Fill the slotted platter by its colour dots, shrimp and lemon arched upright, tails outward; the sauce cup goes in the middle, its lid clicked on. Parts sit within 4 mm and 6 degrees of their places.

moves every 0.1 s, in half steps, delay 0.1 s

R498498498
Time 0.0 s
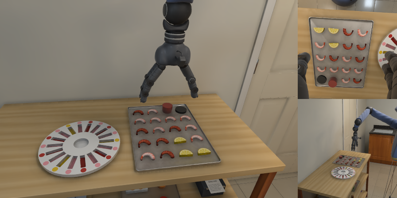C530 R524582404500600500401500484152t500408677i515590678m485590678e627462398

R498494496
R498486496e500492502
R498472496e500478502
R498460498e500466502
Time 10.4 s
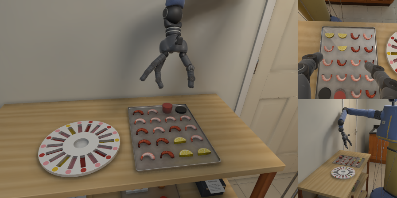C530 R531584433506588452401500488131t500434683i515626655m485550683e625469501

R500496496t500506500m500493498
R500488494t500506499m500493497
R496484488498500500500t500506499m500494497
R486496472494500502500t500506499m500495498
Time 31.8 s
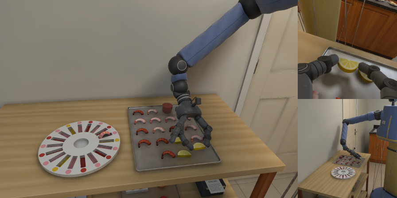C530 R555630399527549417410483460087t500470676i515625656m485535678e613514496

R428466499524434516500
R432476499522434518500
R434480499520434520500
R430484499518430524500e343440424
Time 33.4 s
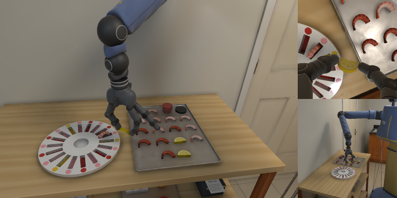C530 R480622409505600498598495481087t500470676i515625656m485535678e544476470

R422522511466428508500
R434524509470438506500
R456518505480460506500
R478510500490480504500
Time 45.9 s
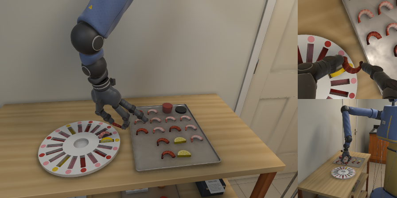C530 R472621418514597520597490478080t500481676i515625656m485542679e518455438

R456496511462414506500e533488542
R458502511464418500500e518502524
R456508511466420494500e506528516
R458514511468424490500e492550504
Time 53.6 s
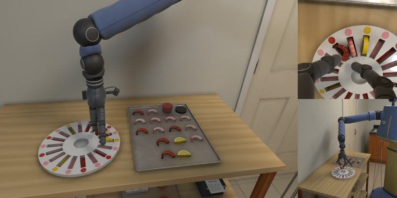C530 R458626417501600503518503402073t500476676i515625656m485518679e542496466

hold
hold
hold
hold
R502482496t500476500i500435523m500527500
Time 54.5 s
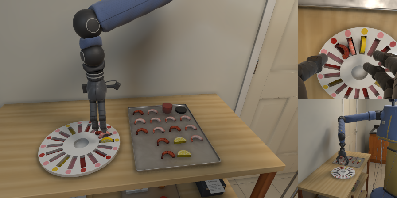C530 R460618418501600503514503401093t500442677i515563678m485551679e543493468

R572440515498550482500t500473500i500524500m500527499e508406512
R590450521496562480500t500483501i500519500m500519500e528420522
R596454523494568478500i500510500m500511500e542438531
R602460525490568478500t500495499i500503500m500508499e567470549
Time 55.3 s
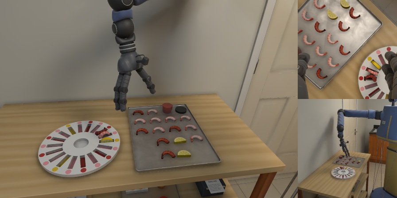C530 R498597427521596480430500428152t500407676i515590678m485590678e567471485

R590462519482560488500
R586466517484556490500
R582468517484554492500
R572472517484548494500
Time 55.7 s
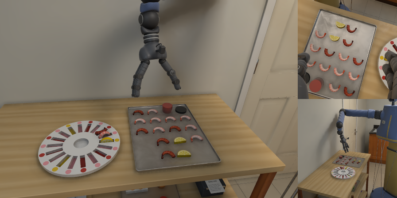C530 R519589431513591460405500470152t500407676i515590678m485591678e605473499

R556478513486536496500
R534486506492522498500
R512492500
hold
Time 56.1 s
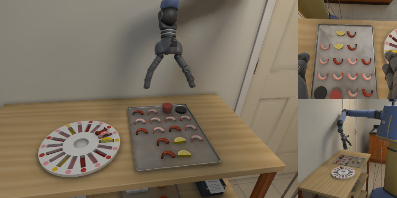C530 R527586433505588452401500488152t500407676i515590678m485591678e622476501

hold
hold
Rt500497497i500513494m500498499
Rt500505501i500521489m500485504
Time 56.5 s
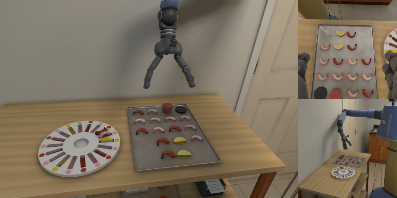C530 R527586433506588452401500488152t500407676i515590678m485591678e622476501

Rt500518506i500520488m500478506
Rt500521507i500520487m500478505
Rt500518505i500515489m500478503
Rt500511502m500483501
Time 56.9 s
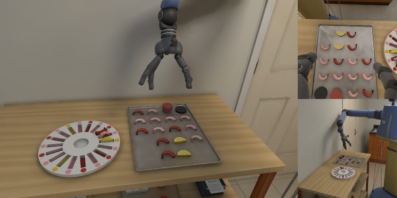C530 R527586433506588452401500488145t500424681i515616663m485568683e622476501

Rt500508501i500508494m500486500
Rt500507500m500489499
Rt500507500m500491498
Rt500507500m500492498
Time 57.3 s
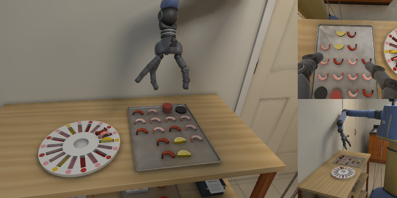C530 R527586433506588452401500488130t500436683i515626655m485550683e622476501

Rt500507500m500493498
Rt500507499m500493497
R500498496500504500500t500501500m500497499
R490504496496514502500t500501500m500498499
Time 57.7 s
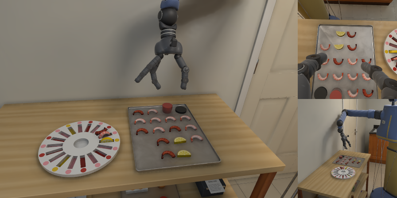C530 R527586433505588452401500489117t500444682i515626655m485540680e622476501

R476514494492528502500t500502500m500498499e524516504
R452528489486550506500t500502500e542532503
R430538485482570510500m500498499e562554501
R420546481482584516500t500501499m500498499e574564499
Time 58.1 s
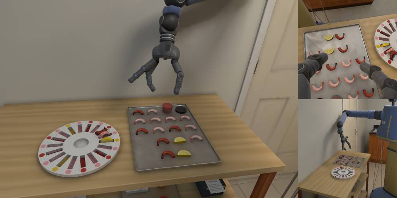C530 R518591432490584446401498516115t500445682i515626655m485538679e627480502

R414550479482592520500e568564497
R412548477484594524500t500502499e550564495
R414548475486592526500t500503500e524572492
R416542475490588528500t500503500e492574490
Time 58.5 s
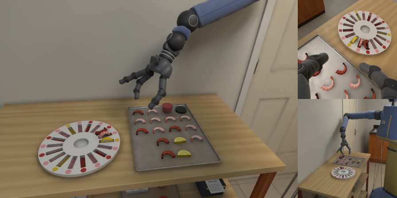C530 R496603428442572462438492578112t500447681i515626655m485537678e636496501

R424542477496582526500t500503500
R430540477498576524500
R438536479502566522500t500502499
R442532481504560520500e418606463
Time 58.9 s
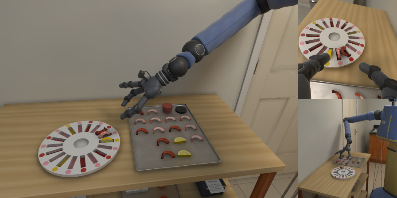C530 R479611425420560499489488599109t500450681i515626655m485537678e624515496

R448528481504556518500t500502499e409608453
R458524481506548514500t500502499e417600451
R468520486506538512500t500503499e433592449
R470518490506532510500t500503499e441590445
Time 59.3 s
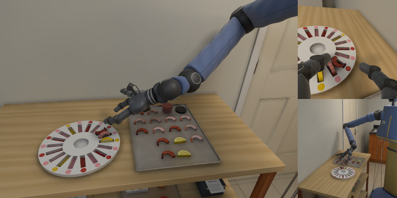C530 R469617423419552528524486596106t500453680i515626655m485537678e607535487

R472518490506530508500t500503499e429584439
R470518488506530508500t500503499
R472516488506530508500t500503499
R478516490506524506500t500503499
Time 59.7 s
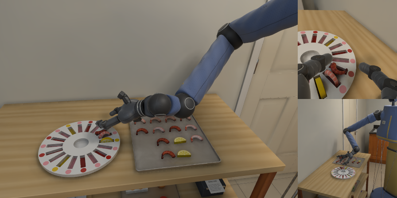C530 R464620422423548543541485590103t500456679i515626655m485537678e595547478

R484514492506518504500t500503499
R488512494506516504500t500503499e443526455
R486512492504514504500t500503499e465546448
R486512490504514504500e501580438
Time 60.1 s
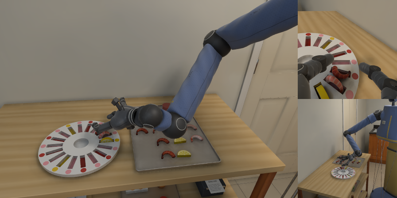C530 R460624421428544553552485584099t500460678i515626655m485537678e579553467

R490514494504512502500t500502499e525592438
R498516496t500502499e529566458
R500512498502504502500t500502499e520534478
R500504498t500502499e510514490
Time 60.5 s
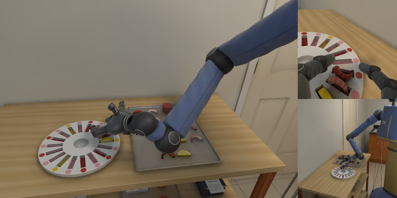C530 R458627421431543558558484580096t500463676i515626655m485537678e582570455

Rt500502499
hold
hold
R502498496
R502502496
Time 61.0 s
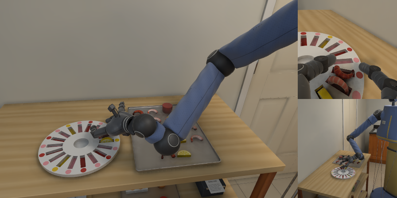C530 R458628421431542559558484580094t500465675i515626655m485537678e582570455

R502506496e512508498
R502508496e514512496
R504508496e514512496
R502508496e512510496
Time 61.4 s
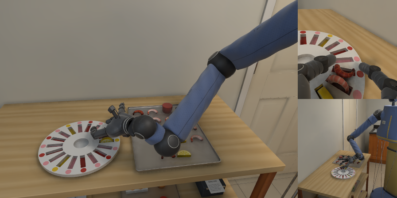C530 R458630421431542559559484580094t500465675i515626655m485537678e584573454

R502508496502500500500e512510496
R502508496e512510494
R502508496e512510496
R502508496e514510496
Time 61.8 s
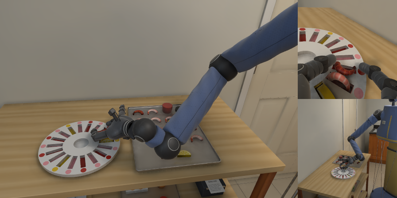C530 R459632420431542559559484579094t500465675i515626655m485537678e586575452

R502506496e516512496
R500502496500500500500e518514494
R502502496e520516492
R502502496e522516492
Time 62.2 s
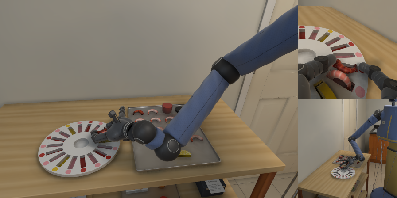C530 R459634420431542559559484579094t500465675i515626655m485537678e589579450

R502496496e500496506
Re494490510
hold
hold
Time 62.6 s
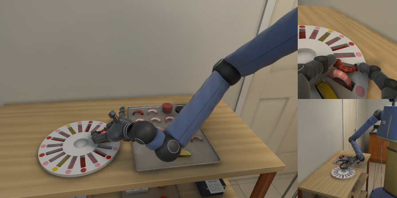C530 R459634420431542559558483579094t500465675i515626655m485537678e589578450

hold
hold
Rt500505500m500496500
Rt500504501
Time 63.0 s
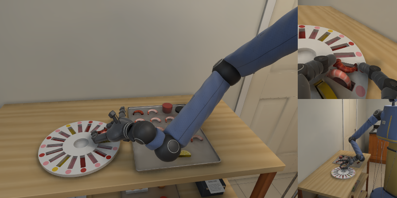C530 R459634420431542559559484579094t500465675i515626655m485537678e589578450

Rt500504501m500496500
Rt500505500m500496500
Rt500506500m500496500
Rt500506499m500496500
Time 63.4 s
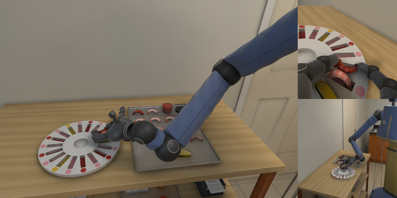C530 R459634420431542559559484579087t500470676i515626655m485533678e589578450

Rt500507499
Rt500507499
Rt500507499m500496499
Rt500507499
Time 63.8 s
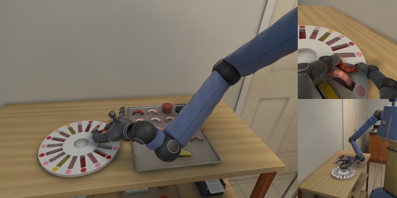C530 R459634420431542559559484579084t500474676i515626655m485533679e589578450

Rt500508498
Rt500508498
Rt500508498
Rt500508498
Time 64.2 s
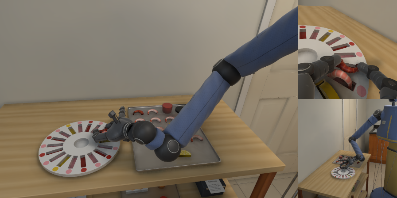C530 R459634420431542559559484579082t500476676i515626655m485534679e589578450

Rt500508498
hold
hold
hold
hold
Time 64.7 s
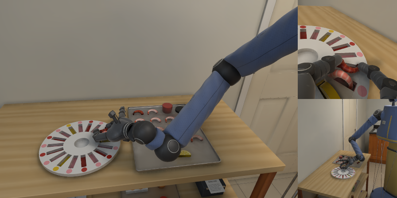C530 R459634420431542559559484579081t500478676i515626655m485535679e589578450

R502496498e510504500
R500492498498500498500e518510496
R498486498494500492500e526510500
R498480500490500486500e524502510
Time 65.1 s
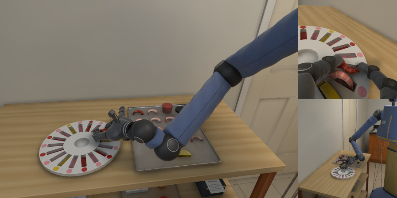C530 R458633420432544559558484580079t500479676i515626655m485534678e590579450

R496480500484500480500t500499500m500498499
R494484500482500478500t500497501m500501500
R494484500482500476500t500494501
R496484498482500478500t500497501
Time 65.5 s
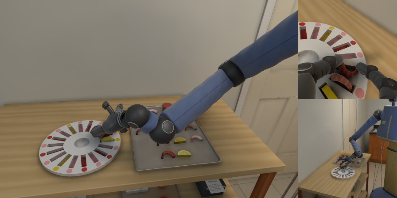C530 R457631421440560553557484581077t500479676i515626655m485531678e595580452

R498486498488500486500t500499500m500501500
Rt500501500
hold
R500498498500500500500
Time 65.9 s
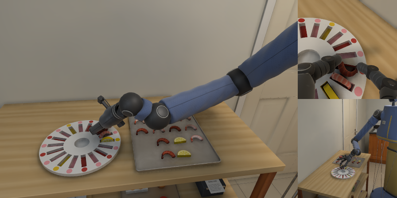C530 R457630421446568549556485582080t500477676i515626655m485532678e602587445

Re506498504
Re504484520
Re504480526
Re506486518
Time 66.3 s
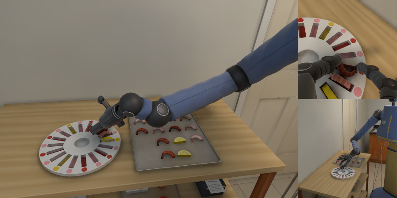C530 R457630421446568550556485582079t500478676i515626655m485532678e601583451

Re508490516
Re508492512
R502496494e508494510
Re508494508
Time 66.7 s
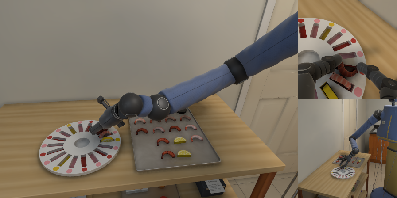C530 R457630421446568550556485581079t500478676i515626655m485532678e600578455

R500498494e508496506
Re506496506
Re504496506
R502494496498496498500e514506498
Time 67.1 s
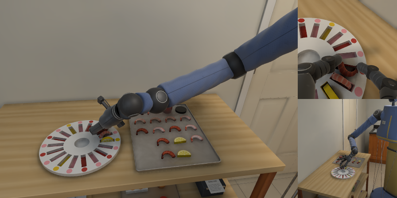C530 R457630421446568550556485582079t500478676i515626655m485532678e599573460

R502488496496486496500e546540477
R504484496494476492500e573572451
R506484498494470490500e577582435
R506484502496466490500
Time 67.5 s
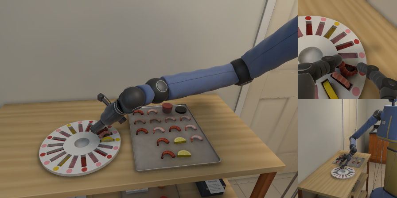C530 R457627420443573538542485590079t500478676i515626655m485532678e610584452

R504488502494466490500
R502486504494466490500
R502488504496464490500e493546428
R504490504498462488500e469520460
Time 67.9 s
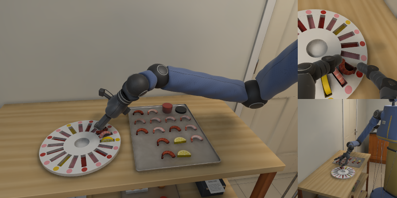C530 R458626420441578522519487597079t500478676i515626655m485532678e616596437

R504492502498460486500e452490503
R502492500498462484500e445462543
R502488502498462484500e443452553
R502490502498458482500
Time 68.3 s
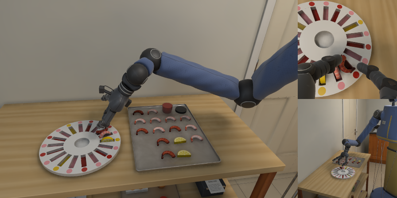C530 R459625421445583504489488599079t500478676i515626655m485532678e609596436

R502492500502454482500
R500490500504452482500e437440553
R500490500504452482500e439412581
R500490500504452482500e441390597
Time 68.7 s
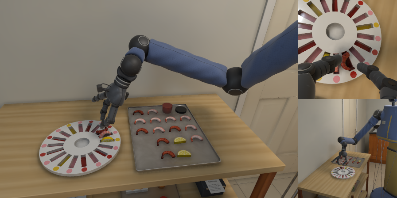C530 R460624420457589488455490589079t500478676i515626655m485532678e598586445

R502492502506454482500e441384589
R502494502508454484500e437384573
R500492502508452484500e433386561
R502492500510450484500e429388547
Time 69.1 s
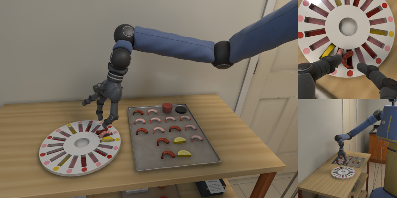C530 R460624420476595480424494564079t500478676i515626655m485532678e583558466

R502494500514446486500e428392535
R502496498516444488500e424394523
R502498498516444486500e422398511
R504502498520436488500e418404497
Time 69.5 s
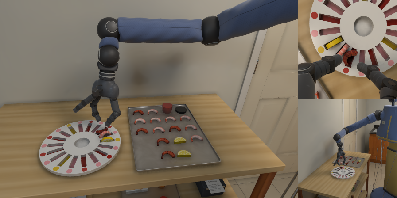C530 R461624420493598484404497528079t500478676i515626655m485532678e567535472

R506508496524426488500e416412485
R506508496522438492500e430428483
R504506496516460496500e452444487
R504502498508480498500
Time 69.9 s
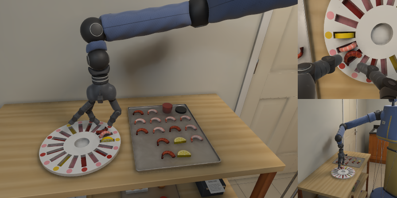C530 R463626420503600498401502484079t500478676i515626655m485532678e554519470

R502498498
hold
R500498496500500500500
R500498496
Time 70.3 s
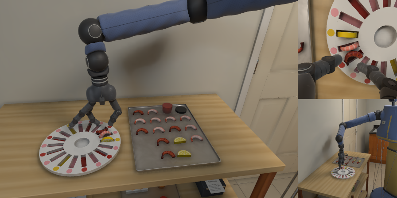C530 R463626420503600499402503481079t500478676i515626655m485532678e553518469

Rt500498500m500496500
Rm500497501
Rm500497501
Rm500497501
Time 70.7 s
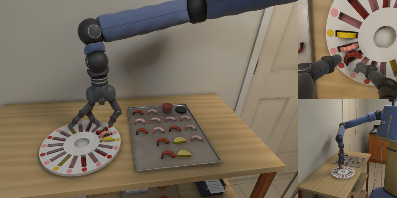C530 R462627420503600499402503481080t500476676i515626655m485530679e553518469

Rm500497501
Rm500497501
Rm500496500
Rm500495500
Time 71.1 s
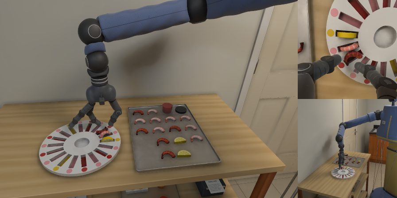C530 R462627420503600499402503481078t500476676i515626655m485526680e553518469

Rm500495500
Rm500495499
Rm500495499
Rm500495499
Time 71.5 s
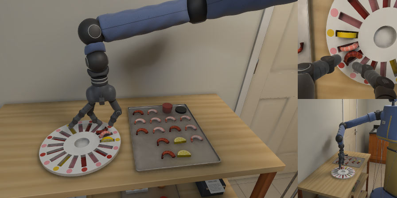C530 R462627420503600499402503481076t500476676i515626655m485521679e553518469

Rm500495499
hold
Rm500497500
hold
Rm500499500
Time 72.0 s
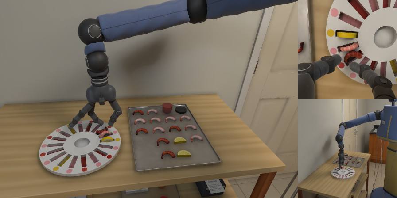C530 R462627420503600499402503481072t500476676i515626655m485514678e553518469

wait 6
R502498498
R502502498502498500500e496498498
R500508498e494494498
R500508498500498500500e494494498
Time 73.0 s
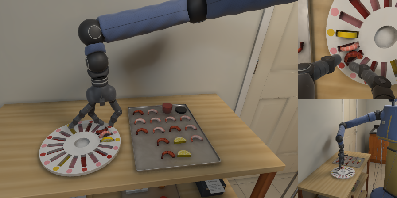C530 R463628421503600500402503480072t500476676i515626655m485514678e552518469

R500508500500496500500e500498500
R500508500e498498498
R502508498e496496498
R500506496e496496498
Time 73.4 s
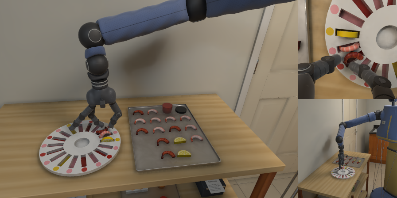C530 R462630421503600500402503479072t500476676i515626655m485514678e552517469

R500508496e494494498
R500508498e494492498
R502508498e498492500
R502506496e494490498
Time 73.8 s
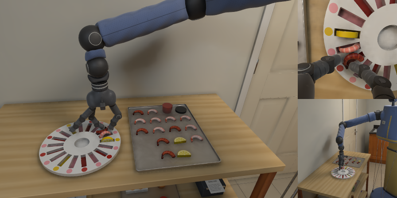C530 R462632421503600500402503479072t500476676i515626655m485514678e550515469

R502504496e492488498
Re492486498
R500500498e492486498
R500502498e492484498
